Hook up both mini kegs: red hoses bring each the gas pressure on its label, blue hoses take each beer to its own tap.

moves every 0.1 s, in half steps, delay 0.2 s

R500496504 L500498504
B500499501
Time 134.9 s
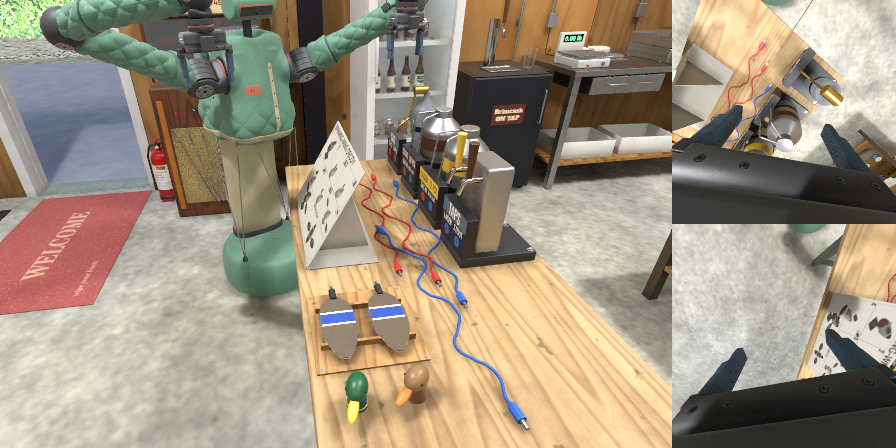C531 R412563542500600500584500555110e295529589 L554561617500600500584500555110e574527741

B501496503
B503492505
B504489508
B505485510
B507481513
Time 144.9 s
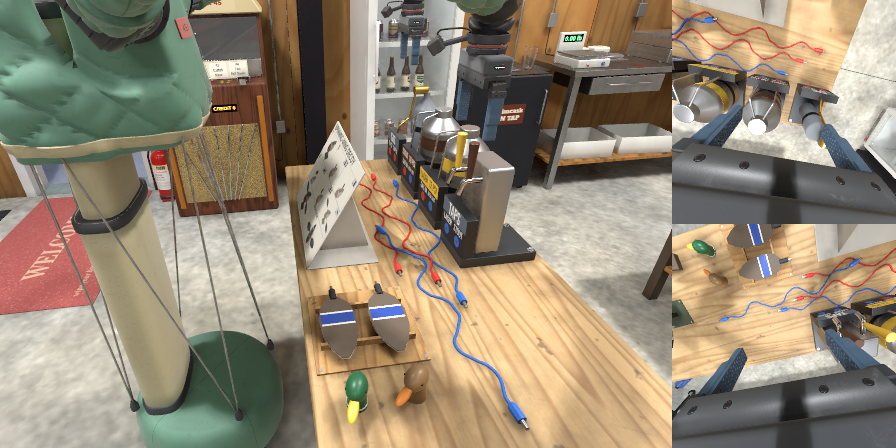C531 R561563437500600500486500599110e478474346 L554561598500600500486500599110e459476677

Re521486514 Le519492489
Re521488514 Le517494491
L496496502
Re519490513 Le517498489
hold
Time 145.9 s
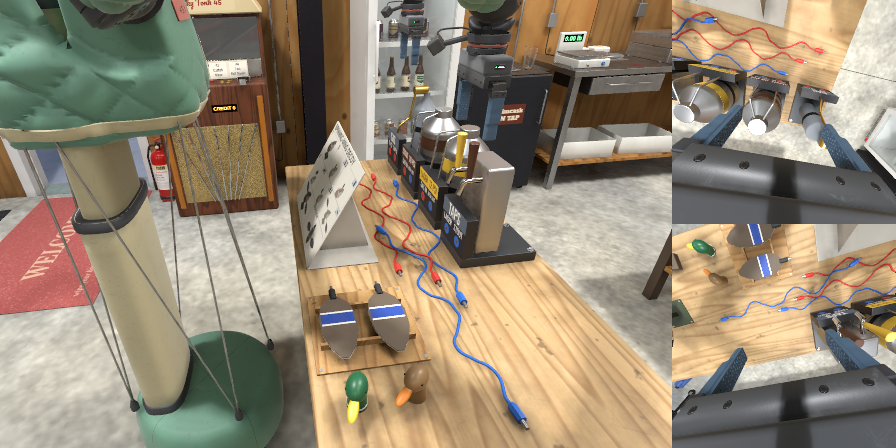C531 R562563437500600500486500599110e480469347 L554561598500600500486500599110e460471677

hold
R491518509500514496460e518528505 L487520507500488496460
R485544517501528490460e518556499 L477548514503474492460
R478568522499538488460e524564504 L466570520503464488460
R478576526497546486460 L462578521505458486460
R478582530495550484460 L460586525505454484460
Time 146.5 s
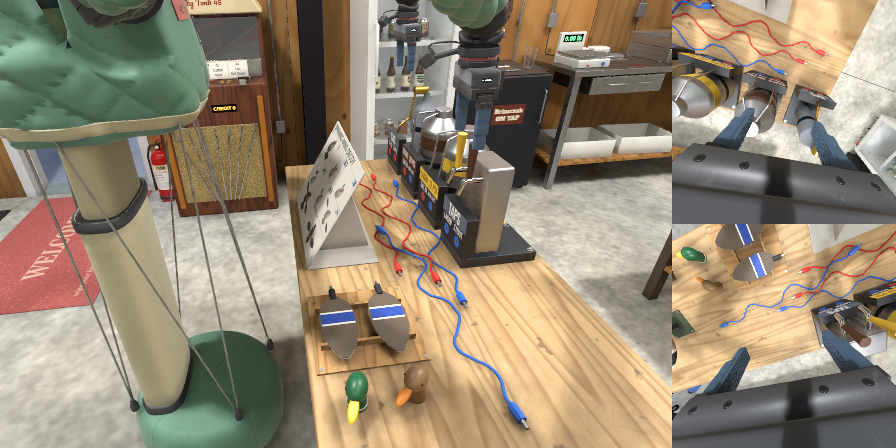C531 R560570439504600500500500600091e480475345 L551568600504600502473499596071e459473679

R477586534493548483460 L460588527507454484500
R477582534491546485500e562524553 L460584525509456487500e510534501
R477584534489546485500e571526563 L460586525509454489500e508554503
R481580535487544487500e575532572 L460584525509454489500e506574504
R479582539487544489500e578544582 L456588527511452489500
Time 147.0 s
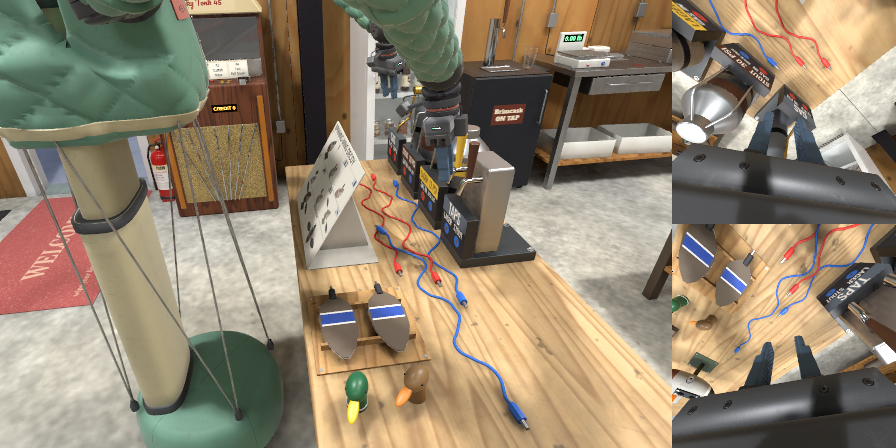C531 R554596449517598487548504588030e493485355 L540594607514598514432500574030e455485684

R479580541485544491500e580546590 L456586525513454491500
R477580538484542495500e575550594 L456582523513454493500
R477580538484540495500 L456584523515454493500
R475580536484540497500 L454584525515454493500
R473580536484542499500 L452584525516454495500
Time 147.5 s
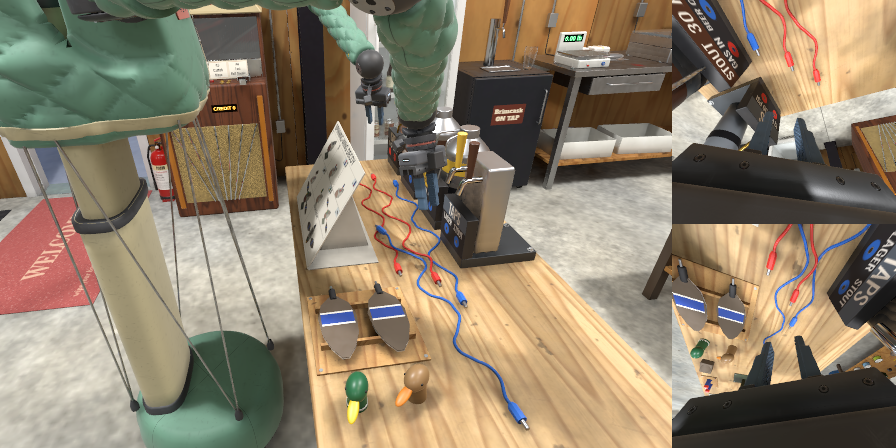C531 R548620459514593466579510560030e512498377 L529619614512594532407499537030e458500683

R471582536484542501500 L452584523516454497500
R471578534484540503500 L456580521514456497500
R472570530486536505500e528570580 L458572521514460499500e528554470
R476554524492528505500e519554566 L465556513512468501500
R485536515496518504500e511542545 L475536506508478501500
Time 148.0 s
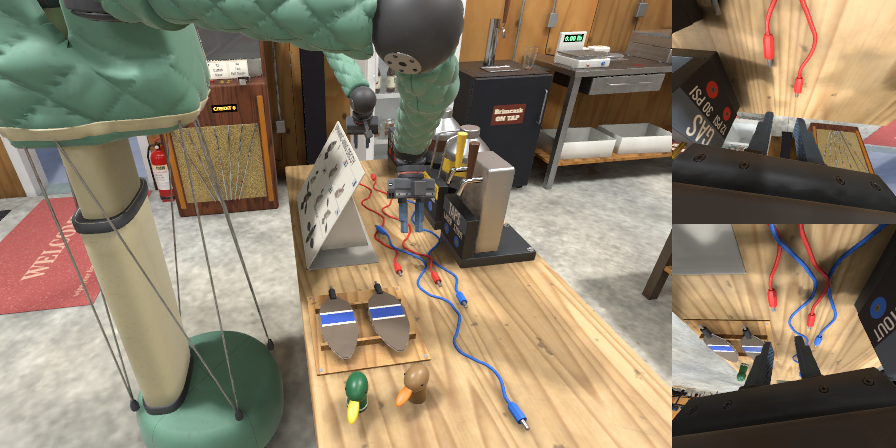C531 R542641469498587450595518527030e521514395 L518641620499589546400500499030e461514679

R492516505498508502500 L486514501
L492502499500496500500
hold
hold
hold
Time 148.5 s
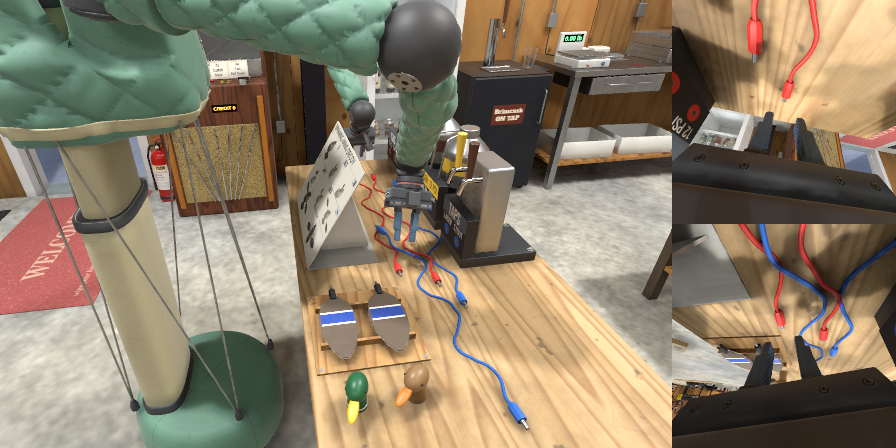C531 R539648472490585448597521515030e523521404 L514648622492587549401500484030e464520676

hold
hold
R498496496 L498494496
R496494494
L498494496
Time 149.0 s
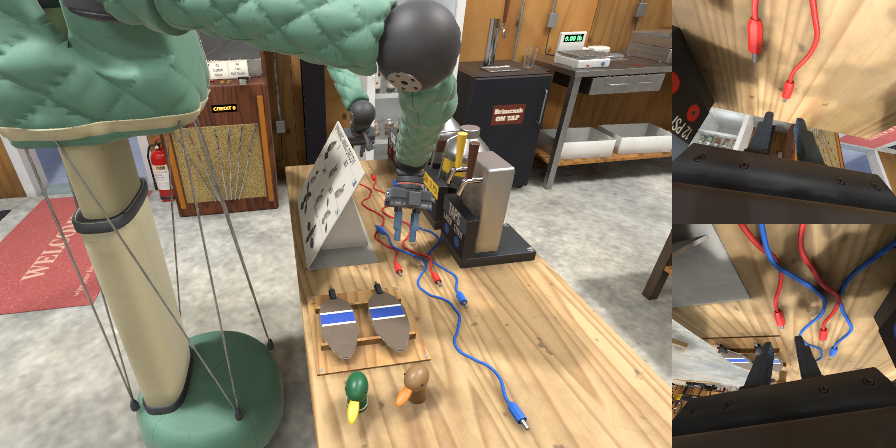C531 R540648472490585448597521515030e523521404 L514648622492587549401500484030e464520676

hold
hold
hold
R495520490506504500492 L498520502
R490542479510506501500 L496542504
R488552475512508501500 L496548504
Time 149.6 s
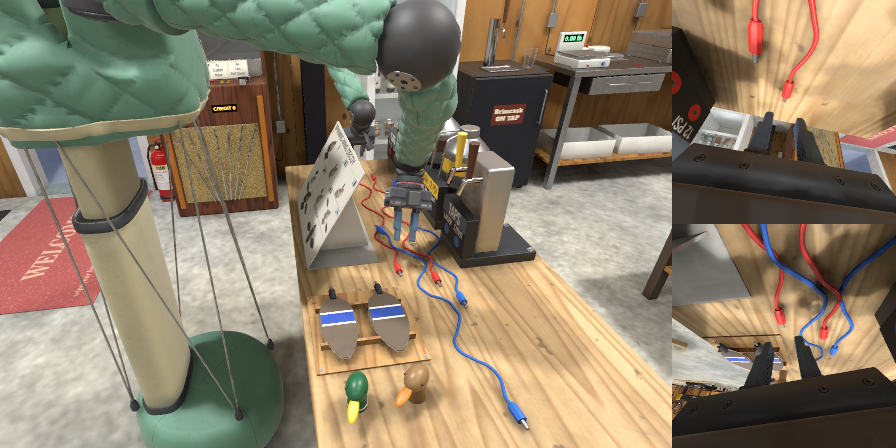C531 R539647471490585448597521515030e523521403 L514648622492587549401500484030e464520676

R490550479512506501500 L496548504
R491540483508504501500 L498540504
R491530491504502500500 L498530502e503534488
R492524497 L498522498e497536492
R492522499 L496520500e497536492
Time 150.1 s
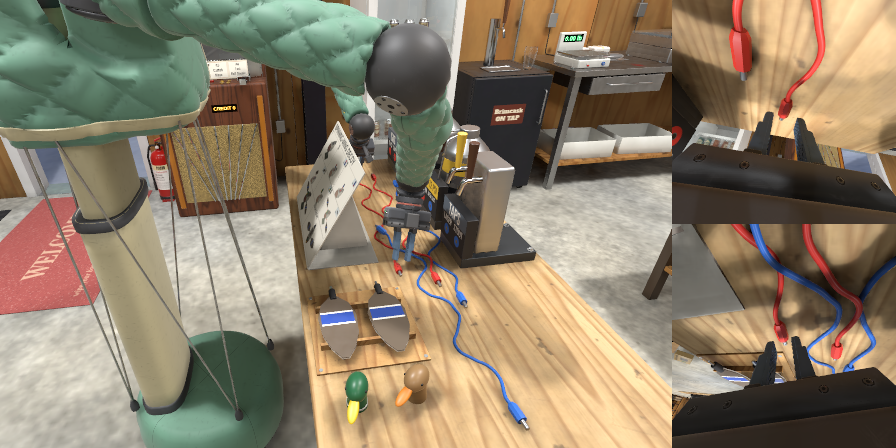C531 R537661466486589457597521511022e519529397 L514661623492586550401500484030e465529673

R494510500 L498512500e503524490
hold
hold
R498498498502500500478 L498496498500500500470
hold
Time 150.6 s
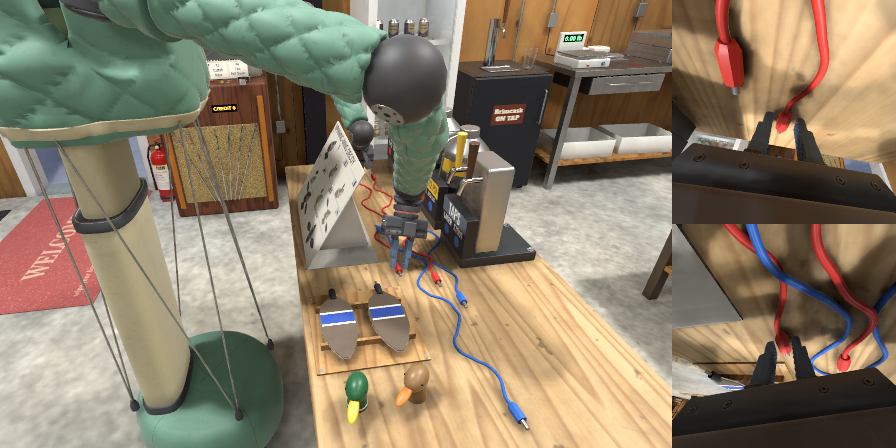C531 R536664466486589457597521511022e519531398 L513665623492587549401500484030e463533673

R498498498
hold
hold
hold
hold
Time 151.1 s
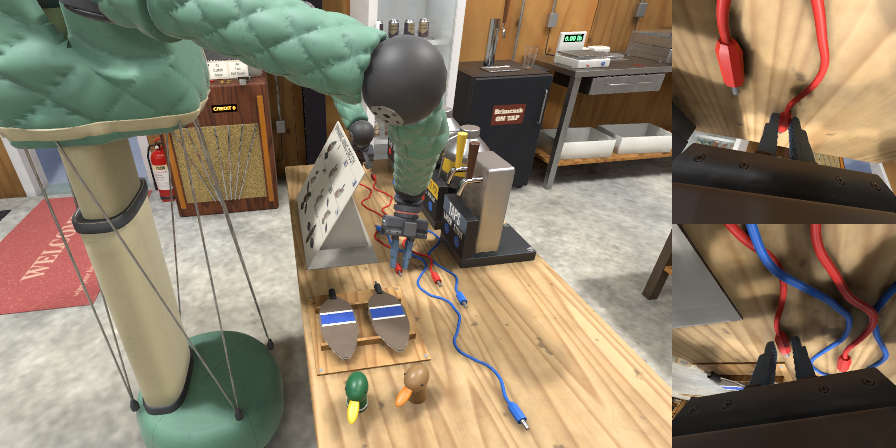C531 R536665466486589458597521512022e518531397 L513665623492587549401500484015e463533673

hold
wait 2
R502468506500498498500 L497470508502502498500
R503436516500494496500 L497444518502504498500
R503418534500488494500 L495428534500506500500
R502418552500484494500e522458530 L492424548500510500500
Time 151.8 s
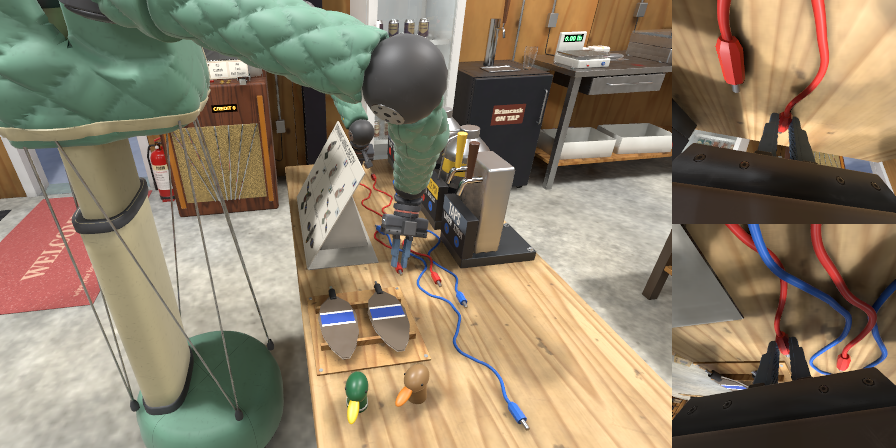C531 R537660468487590458597520513015e519528396 L513661625493586550401500486015e461529676

R502436576501480492500e530470558 L493438566500514500500
R501462592501476492500 L496460580500518500500
R500476602500474494500 L497472590500522498500
R502482602502474494500 L495478588500522498500e435484537
R503486600505472492500 L497478588500524496500e427492537
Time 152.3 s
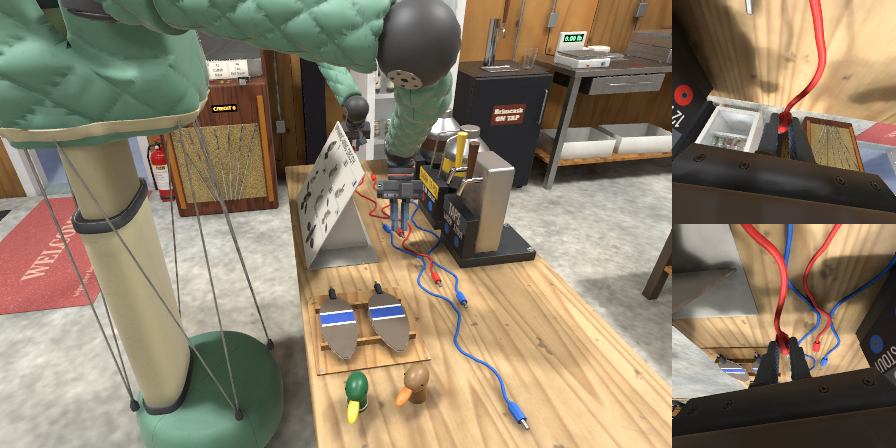C531 R537644487501590457594513531015e526520411 L512646642500587550400501499015e445517689

R501486600505470492500 L498478584500530496500e432492531
R500490602505466492500 L505482567500538496500e446486524
R502492604505466492500 L515486543500546494500
R504498605507464492500 L521496512500550494500
R506502607507460490500 L527502482498550494500e482516505
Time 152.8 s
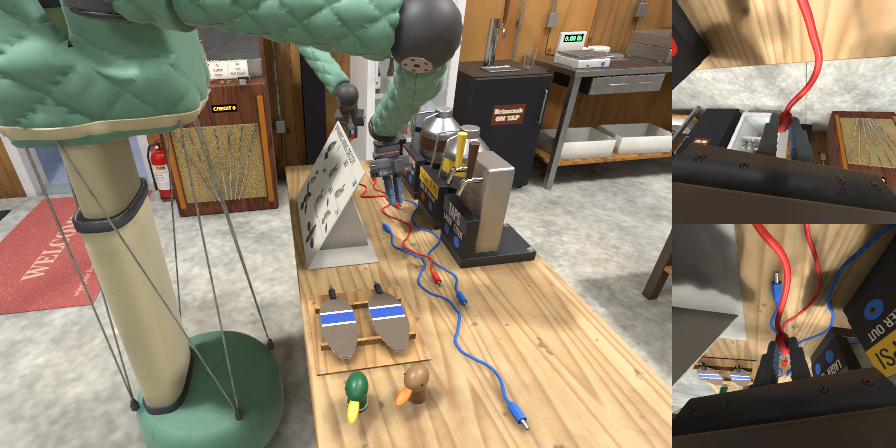C531 R538641516519591463582507557015e531520434 L514642664517587547404504528015e425513698

R508506607509456491500 L531504458496550494500e494520500
R506508609511456493500 L530508444494550494500
R504510609510456495500 L533508434494550494500
R504512609512454495500e494512576 L531512432494548494500e515526493
R506512605512450495500 L533512430494548496500e521528490
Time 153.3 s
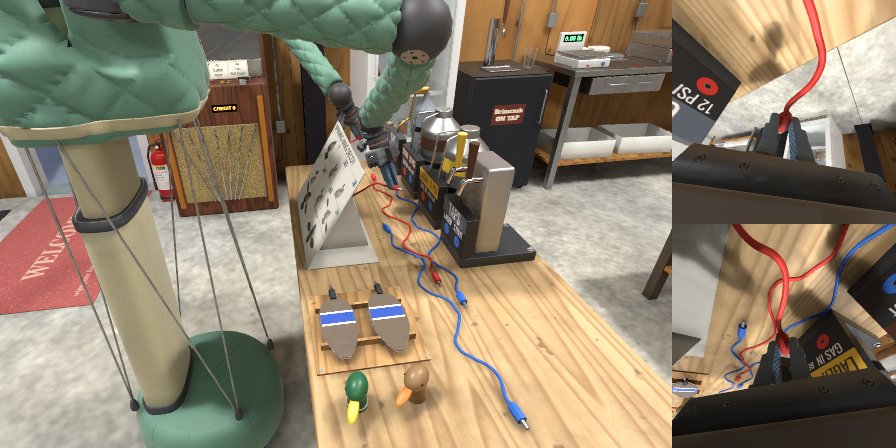C531 R541643547537591480554497584015e532521456 L522644656541586530429510569015e423515699

R506512603512446495500 L536514426492550495500
R505514591514446497500 L540512425492548495500e537524483
R508516587514446497500 L540514423492546495500e542530479
R507514571512454497500 L533512434494536498500e540524481
R504510556510464499500 L524510452496526498500e533522482
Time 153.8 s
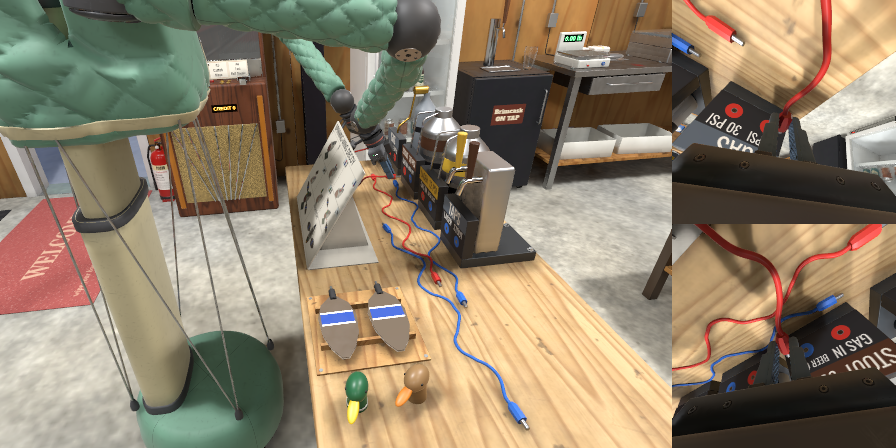C531 R543648575542590511507485599015e530523469 L532649637553585502468517593015e428522696

R505504540506480500500 L517504465496516498500e529518484
R502502526502492500500 L510502477498506500500e529510486
R500502522 L510502479e529510486
R503500520 L509500481
R503498510 L505498486
